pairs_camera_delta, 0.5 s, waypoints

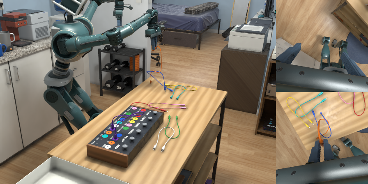R 105 -287 1944, 9 94 34, -61 32 -73, 10. L -136 -488 2246, -1 91 41, -4 41 -91, 110. Base. Camera 1621, 1 -91 -41

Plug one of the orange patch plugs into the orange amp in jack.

R: position x=+1 y=-88 z=-55 rotation rx=-7.1 ry=-19.7 rz=-28.3 grip=-10 | L: position x=+0 y=+0 z=+0
